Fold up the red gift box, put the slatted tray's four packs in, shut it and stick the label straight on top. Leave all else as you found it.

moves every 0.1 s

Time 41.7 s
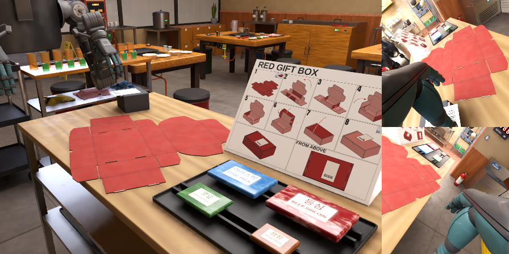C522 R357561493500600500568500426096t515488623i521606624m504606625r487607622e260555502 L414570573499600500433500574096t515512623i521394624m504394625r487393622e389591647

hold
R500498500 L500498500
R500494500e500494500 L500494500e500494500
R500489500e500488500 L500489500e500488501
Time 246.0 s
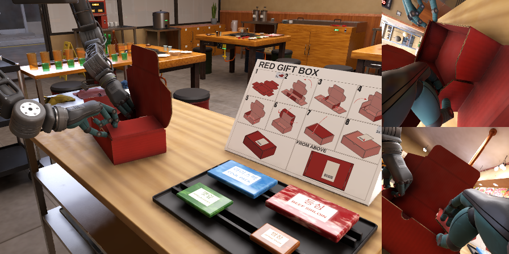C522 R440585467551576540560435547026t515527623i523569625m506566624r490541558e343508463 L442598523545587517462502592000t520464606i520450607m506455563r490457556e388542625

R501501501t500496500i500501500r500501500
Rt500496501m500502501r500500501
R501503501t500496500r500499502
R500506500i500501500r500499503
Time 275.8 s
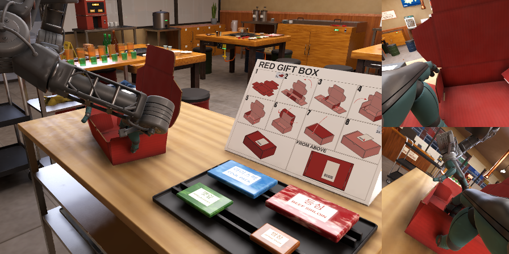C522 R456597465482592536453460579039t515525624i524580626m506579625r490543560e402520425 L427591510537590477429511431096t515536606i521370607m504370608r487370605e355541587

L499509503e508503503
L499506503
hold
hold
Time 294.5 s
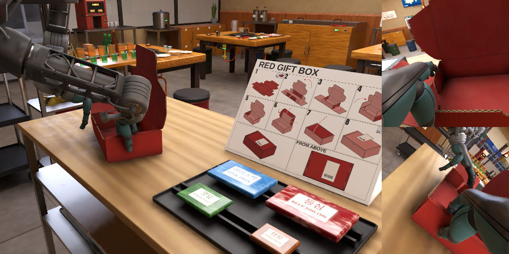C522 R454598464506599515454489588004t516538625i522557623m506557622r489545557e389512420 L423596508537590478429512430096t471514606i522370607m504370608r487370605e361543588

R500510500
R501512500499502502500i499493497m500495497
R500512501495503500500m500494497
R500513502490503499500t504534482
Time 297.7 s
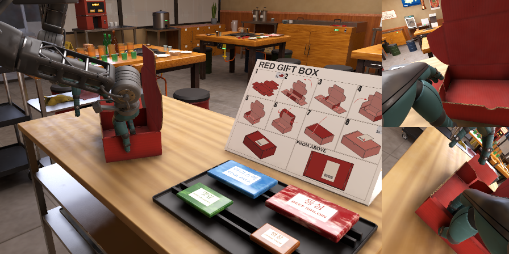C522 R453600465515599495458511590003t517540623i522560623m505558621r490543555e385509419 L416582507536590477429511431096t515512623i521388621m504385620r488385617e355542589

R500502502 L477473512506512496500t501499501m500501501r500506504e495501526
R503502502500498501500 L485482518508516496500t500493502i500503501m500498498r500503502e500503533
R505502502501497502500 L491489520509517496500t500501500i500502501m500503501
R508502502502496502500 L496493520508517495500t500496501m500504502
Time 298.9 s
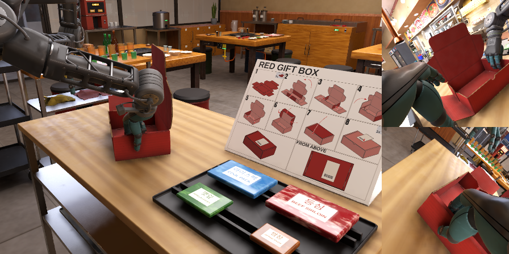C522 R460599467507600504445500583003t519542623i522562624m505558622r490544555e398513419 L405569532538590480408540505096t515512623i521394624m504393625r488393621e362538634

L495501523506517497500
Rt500528485i499485494 L494502524505518497500
L493504524504519498500
L493506525504519498500e514470541
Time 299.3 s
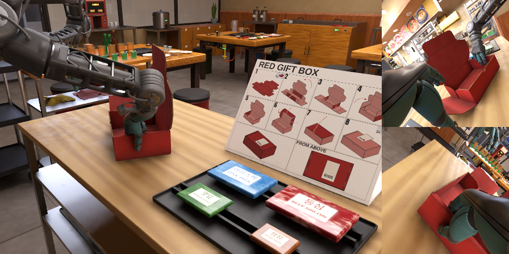C522 R460599467507600504445500583003t519541623i522562624m505557622r490544555e399513419 L402570542536590476415543532096t515512623i521394624m504393625r488393621e366529652

L493507525504518499500
L493508526503518499500
L492509526503519500500
L493509526503519499500
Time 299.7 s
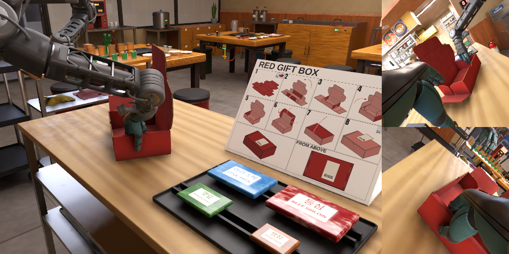C522 R460599467507600504445500583003t519541623i522562624m505557622r490544555e399513419 L398573552530591471429542556096t515512623i521394624m504393625r488393621e370514667

L493509526502519499500
L492509526502519500500
Rt499528485 L493508524503518500500
L496505515502511499500
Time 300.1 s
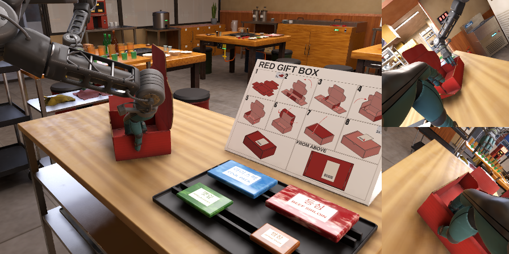C522 R460599467507600504445500583003t519541623i522562624m505557622r490544555e399513419 L395577562524591467447541574096t515512623i521394624m504393625r488393621e369499676

hold
hold
hold
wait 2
L500500499
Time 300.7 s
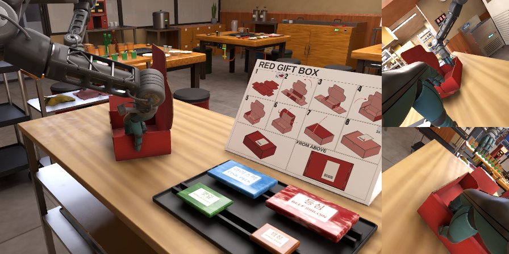C522 R460599467507600504445500583003t519541623i522562624m505557622r490544555e399513419 L395577563524591467448541575096t515512623i521394624m504393625r488393621e369498677

Rt498528486m500493497 L501500498
hold
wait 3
Li501500500r500507501
Li502500500m501500500r500536498
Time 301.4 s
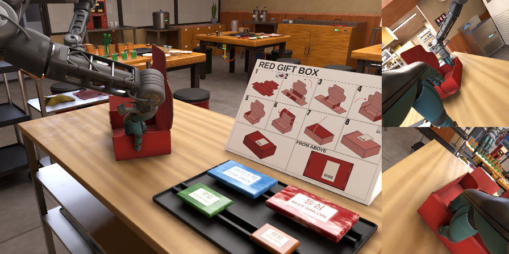C522 R460599467506600504445500583003t518541623i522562624m506557622r490544555e399513419 L395577562524591467448541575096t515512623i521394624m504393625r488393621e369498677

Lm502500500r501558477
Li502500500r502554452
Lr503528450
hold
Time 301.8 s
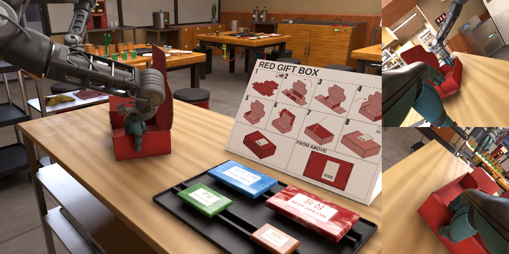C522 R460599467506600504445500583003t518541623i522562624m506557622r490544555e399513419 L395577562524591467448541575096t515512623i523394624m506393625r489458586e369498677

hold
Lr500500497
L505500494501500501500t500490501i500515501m500511500e509506498
L516499481504500503500t500488501i500517501m500512500e522519492
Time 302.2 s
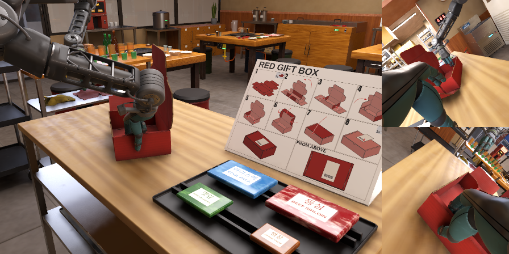C522 R460599467507600504445500583003t518541623i522562624m506557622r490544555e399513419 L395577562523592467447540575096t515510624i524399625m506396625r490459567e370499676

L526498471506500504500t500487501i500514501m500512500e535529485
Rt497527486i499485494 L531498464507501505500t500490500i500506500m500512500e547534478
L533498460508501506500t500492500i500506500m500512500e558535469
L535498457508501506500t500492500m500505500e563531462
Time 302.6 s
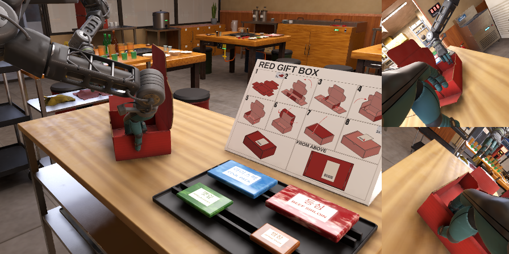C522 R460599467506600504445500583003t518541623i523562624m506557622r490544555e399513419 L408577547517596476446530579066t515495625i524414625m506413625r490459566e389513667

L535498458508500506500t500496500i500504500m500505500e563525456
L535498458508500506500t500496500e559518452
L535498458508500506500t500496500i500503500r500500499e554512450
L532503461508500505500t500499500i500501500e544507452
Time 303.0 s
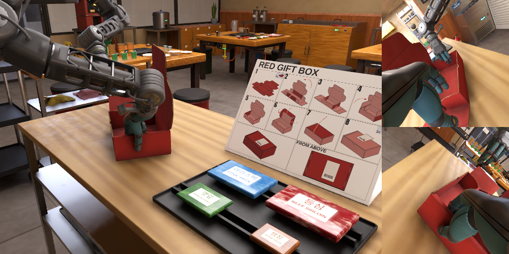C522 R460599467506600504445500583003t518541623i523562624m506557622r490544555e399513419 L422576530509599487444516582056t515489624i524418625m506418625r490459566e414521647

L528512466507501505500t500499500
L519523478
L510531490502500501500r500500501
L500534498
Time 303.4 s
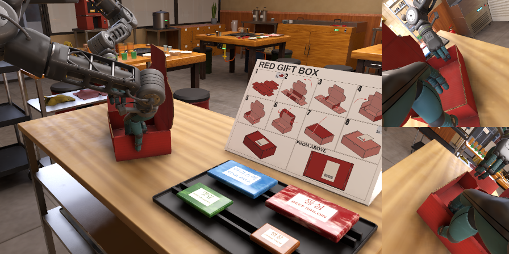C522 R460599466507600504445501583003t518541623i523562624m506557622r490544555e399513419 L431583520504600494445507583055t515488624i524419625m506418625r490459566e422524634

L496532499e492509494
L490523497
L483511494
L477504490
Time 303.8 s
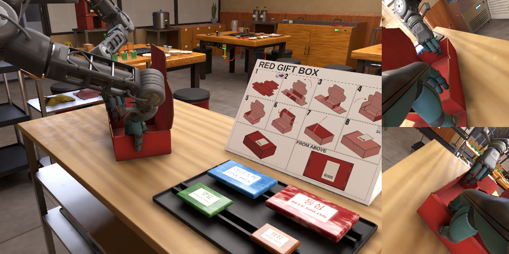C522 R460599467507600504445501583003t518541623i523562624m506557622r490544555e399513419 L427595518504600495445507583055t515488624i524419625m506418625r490459566e419528631

L477501487
L478500484
L481500484e495509485
L481501484e496508484
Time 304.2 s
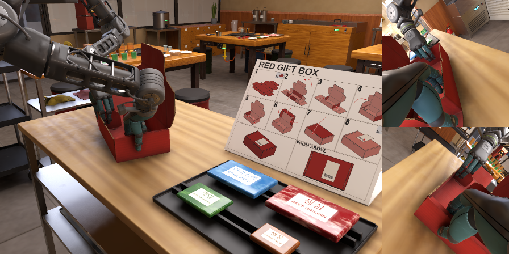C522 R460599467507600503444501583004t517540624i523559623m506557622r489544556e399513419 L418594511504600494444507583055t515488624i523418625m506418625r490459566e415533626

L483501486
Rt498531484i498489495 L487501490
Rt499531484
hold
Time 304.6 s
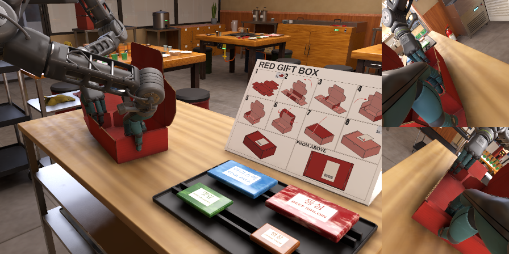C522 R460599467507600503444502583004t516539624i522557623m506557622r489544556e399513419 L414594507504600494444507582055t515488624i523417625m506418625r490459566e413535621

Ri499491496
Rt500532484 L499501500i501502501
L510502496502501500500
L524503490504500499500i502503500
L534503487505500497500
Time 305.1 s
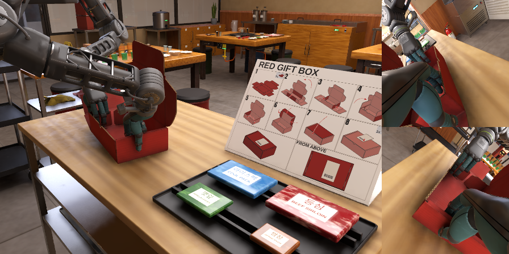C522 R460599467507600503444501583004t516539624i523558623m506558622r489544555e399513419 L418595505505600497444505583054t515488624i524419626m506418625r490459566e415534618

Rt501530485 L535503487505500497500i500500499e518493479
Ri499489496 L534504488505500498500i499498500e518492478
L532507488505500498500e514494479
L521514492e505498484
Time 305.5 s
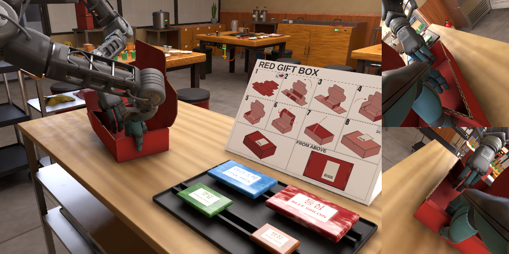C522 R460599466507600503445501583004t516539624i523558623m506558622r490544555e399513419 L432598500508600504444501583056t515489624i524418625m506418625r490459566e422532609

L511521497501499499500t500498500e498502490
L503523500
L500519500
Rt501532484 L500512501
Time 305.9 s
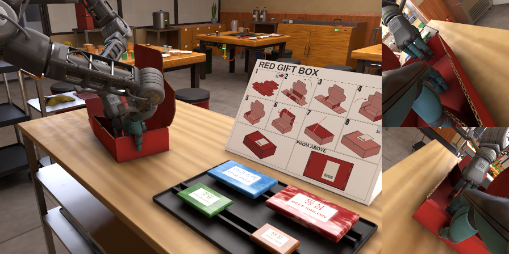C522 R460599467507600503444501583004t516539624i523558623m506557622r489544556e399513419 L435605498509599504444502583053t515488624i523421625m506418625r490459566e421533606

hold
Rt502532484 L498510504i502496501
hold
Li502495501
R500499500505503505500 Li502494501
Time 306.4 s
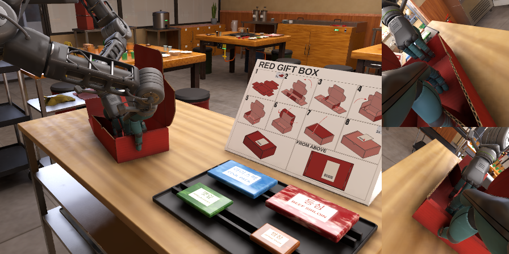C522 R460599467507600504444501583004t517539624i523558623m506557622r489544556e398513419 L435605498509600504444502583053t515488624i523421625m506418625r490459566e420533606

R499496501509506508500 Li503494501
R498499502508506507500t502532483 Li503493501
R498504502t502533483i498491496
R498509502t503535482m500494497 Li503491501
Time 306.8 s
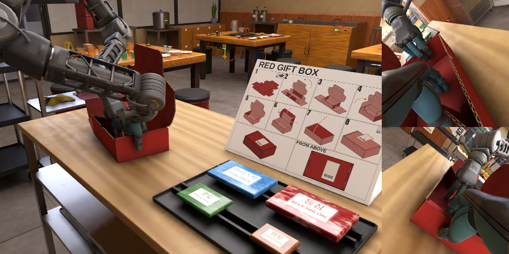C522 R460599467503599512448491585004t516537625i523556623m506556622r489544556e398514420 L435605498509600503443502582054t515489624i523422625m506418625r490459566e420533606

R498513502t503535482i498493497m500495497
R497515503497502500500i499494497m500494497 Li503490501
R496515505492502498500t503535482 Li504489501
R495515506489502497500 Li504488501
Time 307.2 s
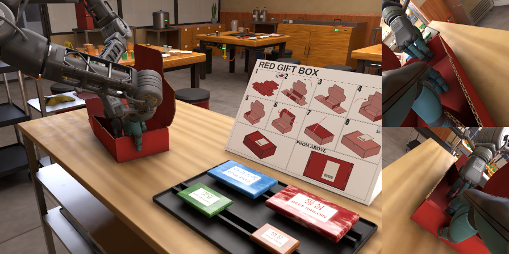C522 R460599467507600506448499585004t517537625i523556622m506556622r490544555e397514419 L436605498509599503443503582054t515489624i523423625m506418625r490459566e420533606

R494515507489502496500 Li504487500
R494514507492501498500 Lt501497500i504485500
Li504484500
Lt501496500i504485500
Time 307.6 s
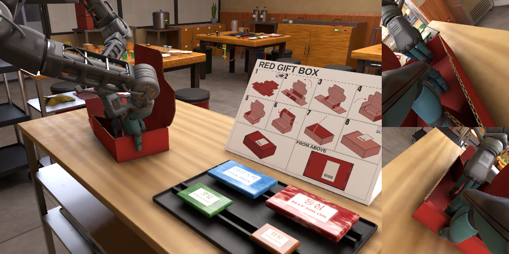C522 R460600468513599494449512585003t517538624i523556622m506556621r490543554e396512418 L436605498509600503444502582055t515489624i524421625m506418625r490459566e420533606

Li504484500
Li504484500
R496509503502501503500 Lt501496500i504484500
R498504500505501505500 Li504484500
R499501499506501505500 Li503484500
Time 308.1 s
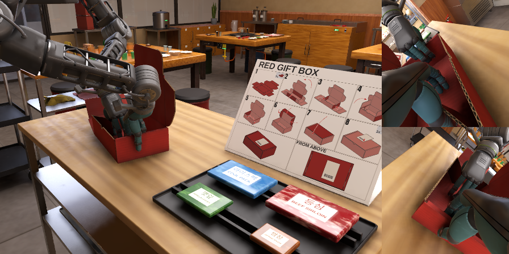C522 R460599467510600498449506586004t517538624i523557622m507557621r490544555e396512418 L435605498509600503444502583055t515488624i525417625m506418625r490459566e420533607

R499497500507501505500 Lt501497500
R499497500 Li502487500
hold
R498498501501500501500i499492497m499492496 Lt502499500i502490500
Li501491500
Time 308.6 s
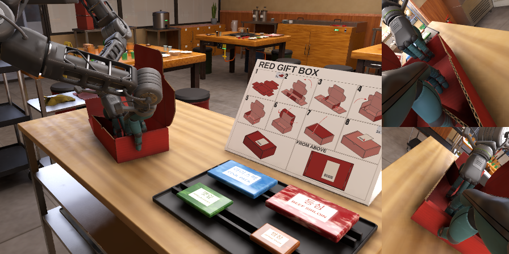C522 R460599467507600503449501586004t517538624i523557623m506557622r490544556e397513419 L435605499509600503444503583055t515486624i525415626m506418625r490459566e420533607

Rt503533483 L500510502t502500500
R498501502 L501502505503502501500i501492500
R498504502 L503492508503503501500
R498507502 L498483510500504504500t500501501i500490499
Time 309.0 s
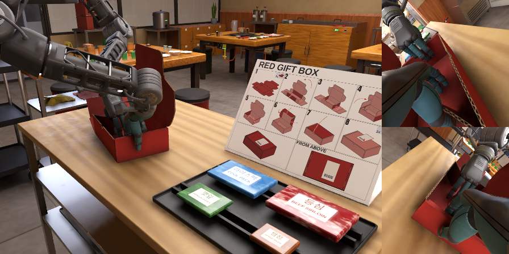C522 R460599467507600503449501586004t517539624i523558623m506557622r490544555e397513419 L436603500509600504446501584058t516487624i526408626m506418625r490459566e422532609

R498509501 L488477513497504507500t499496500i498503500m500503500r500500499e510490522
L482482520497503507500t500488499i498510500m500506499r500500497
Rm499493497 L480490525499501505500t501480497i498515500m500509498
L480496528t500506500i500508500m501497500r500501501
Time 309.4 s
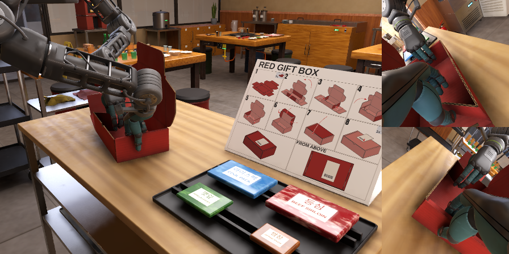C522 R460599467508600504449501586004t517539624i523558623m506557622r490544554e397513419 L429596507501600500450500586041t516476624i523416626m506424624r490459564e423529619

L481499530500500501500
L483500528t499514501r500500502e491497526
L484501525m500498500e493496522
L488501520
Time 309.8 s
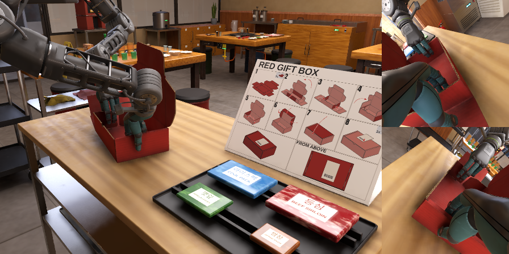C522 R460599467508600504449501586004t517539624i523558623m505557622r490544554e397513419 L422595518500600500450500586054t515488624i524419626m507418625r490460566e419528630

L490500517
L496489509500500500500
L502476501499500499500
L502465504496500497500
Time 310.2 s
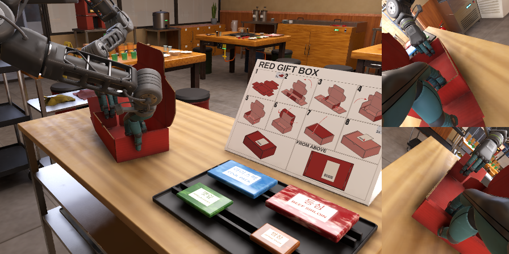C522 R460599467508600503449501586004t517539624i523558623m505557622r490544554e397513419 L421590522501600499450501586055t515488624i524419626m507418625r490460566e418527635

L496461515492501495500e495487529
L489467530489501494500
L483476541488500494500
L477487547489500494500
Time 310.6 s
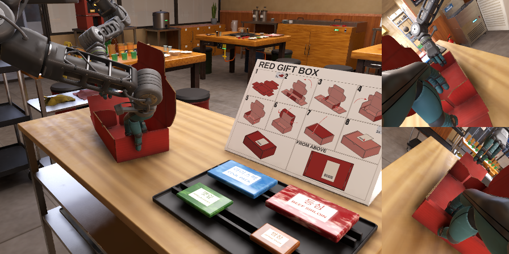C522 R460599467508600504449501586004t517539624i523558623m505557622r490544554e397513419 L418576532509598485451518585055t515488624i524419626m507418625r490460566e410520652

L475494548489500494500e442473553
L475501546490500495500e439470545
L474506545492500495500e437468536
L476508540493500496500
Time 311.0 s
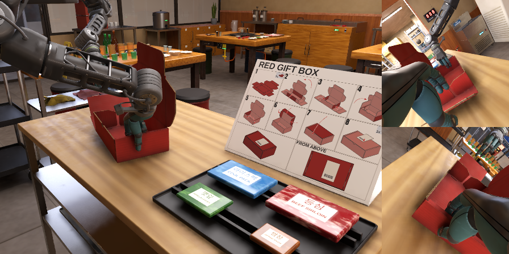C522 R460599467508600504449501586004t517539624i523558623m505557622r490544554e397513419 L409575550517594471452534581055t515488624i524419626m507418625r490460566e385508671

L479509534494501497500
L482508529495501497500
L487506520
L493503510
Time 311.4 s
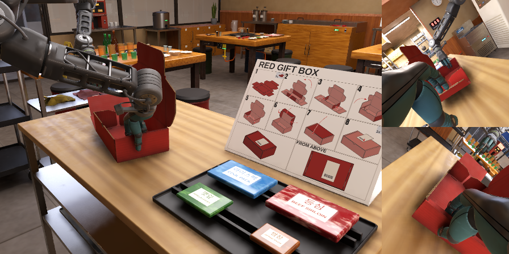C522 R460599467508600504449501586004t517539624i523558623m505557622r490544554e397513419 L401578562520591465454541579055t515488624i524419626m507418625r490460566e367499676

hold
hold
hold
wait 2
L499500503
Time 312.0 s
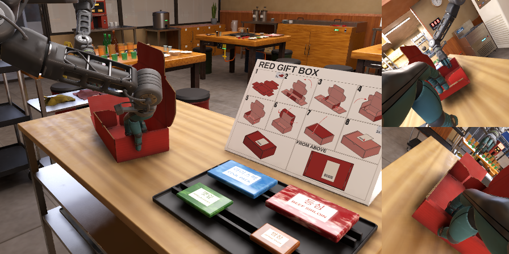C522 R460599467508600504449501586004t517539624i523558623m505557622r490544554e397513419 L402578562521591465454541579055t515488624i524419626m507418625r490460566e367499676

hold
hold
hold
R498509503500502502500t502530484i498493497m500494497 L507514497498501499500
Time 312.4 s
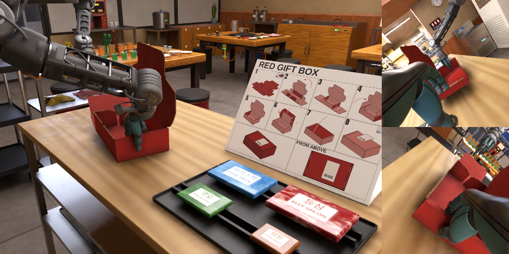C522 R460599467508600504449501586004t517539624i523558623m505557622r490544554e397513419 L402578562521591465454541579055t515488624i524419626m507418625r490460566e367498676

R498509505500504502500t501527487i499494498m500495498 L515527492495502497500
Rt501525489i499496499m500497499 L519531487494503497500
Rt501524489i500497499m500498499 L519526485494502497500
Rt501523490 L520516479494501497500
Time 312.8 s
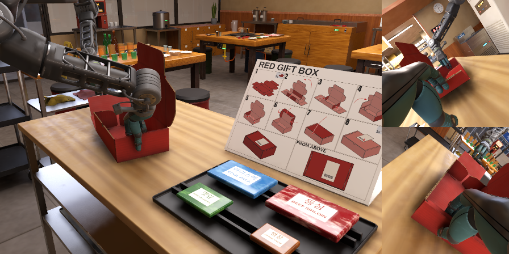C522 R460599468508600503451501587004t517538624i523557623m506557622r490544554e397513419 L409590556523587457458549577054t515488624i524419626m506419625r490460566e372510671

Rt501522491i500498500m500499500 L519505472495500497500
L519498468495500497500
Rt500522492i499499500 L518493468495500497500m499499501
Rt500521492 L518491468496500498500
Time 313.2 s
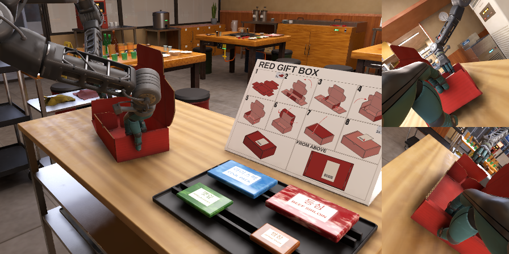C522 R460599468508600503451501587005t517537624i523558623m506557622r490544555e396513419 L417589543527582450461557572055t515488624i524419626m507418625r490460566e378519663

L518491468496500498500e502522478
L518493468497500498500e501522476
Rm500499500 L518496468i500499500
L518501468
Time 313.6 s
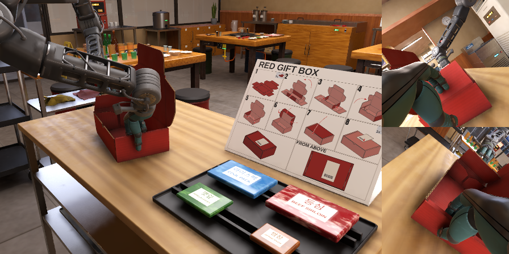C522 R460599468508600503451501587005t517538624i522558623m506558622r490544554e396513419 L425586528529579446463561570055t515488624i524419626m506418626r490460566e379529653

Rt500520492 L517504470502500501500e526515475
L514508477506500503500i500498499e550504483
L512512484511499506500m501499500
L506512493510500505500m501499500
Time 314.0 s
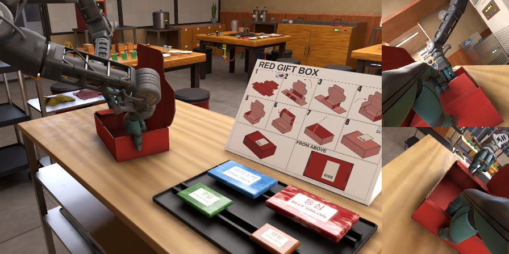C522 R460599468508600503451501587005t517537624i522558623m506558623r490544555e396513419 L430588518527582450461557572055t515488624i524418625m506419625r490460566e396532644

L501507499506500503500
L499503502m500499500
Li500501501
Lt500498500
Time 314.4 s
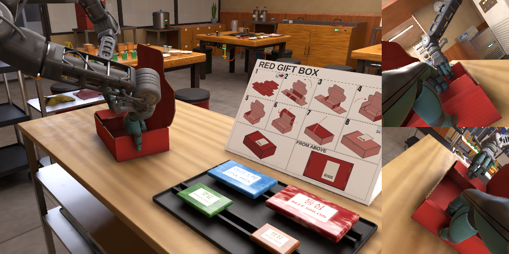C522 R460599468508600503451501587005t517537624i522558623m506558623r490544555e396513419 L431590516524586456459550576057t515489624i524418625m507417625r490460566e402531643

L500502501502500501500t500495500i500505500
L501505500505500503500t500499500i500501500
L502506500506500504500t500494500i500503500m500503500r500500499
L501506501507500504500t501493500r500500497
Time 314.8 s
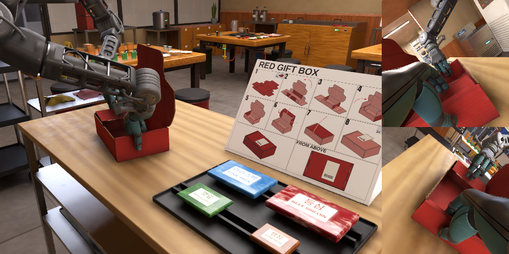C522 R460599468508600503451501587005t517537624i522558623m506558623r490544555e396513419 L431591516522589459458546578055t515488624i524419625m507417625r490460566e407529642

L501506502508500504500t501492500i500503500m500504500
L501505502508500503500t501493500i499504500m500504500r500500497
L500505502507500503500r500499497
L500505502507500504500t500494499i499505499m500504499
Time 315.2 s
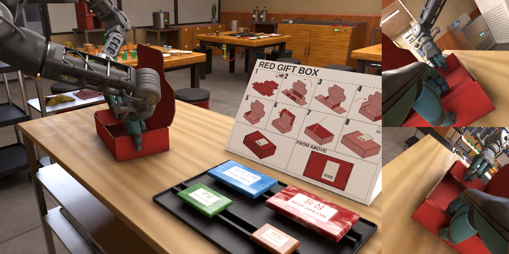C522 R460599468508600503451501587005t517537624i522558623m506558623r490544555e396513419 L431593516517593469456535582046t515483624i524422625m507421625r490460563e415526639

L501504503507500504500t500494499m500504499e519492492
L500503503506500503500i500505500e517493493
L500503503506499503500m500503500
L500503503506499503500t499496500i500504500
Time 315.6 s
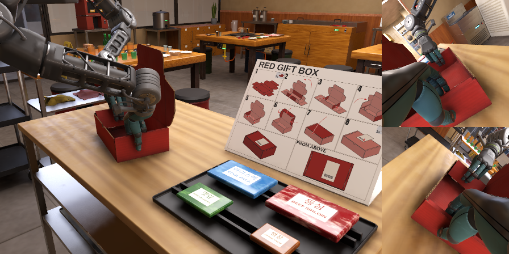C522 R460599468508600503451501587005t517537624i522558623m506558623r490544555e396513419 L430595517511597478454524585039t515479624i524426625m507425624r490459561e422524636

L499502505505500503500t499496500i500504500m500503500
L497501508t500496500
L497501509t500496500i500504500m499503500
L497502507t500495499
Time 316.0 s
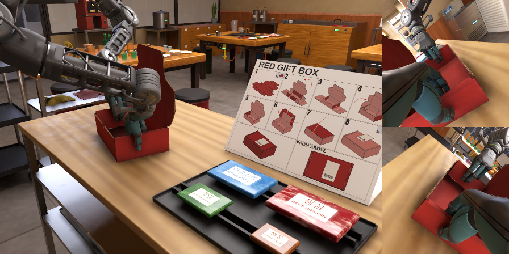C522 R460599468508600503451501587005t517538624i522558623m506558623r490544555e396513419 L430595519509598482454520586034t515475624i524426626m507426625r490459561e424522636

L497502505m500504499
hold
hold
hold
hold
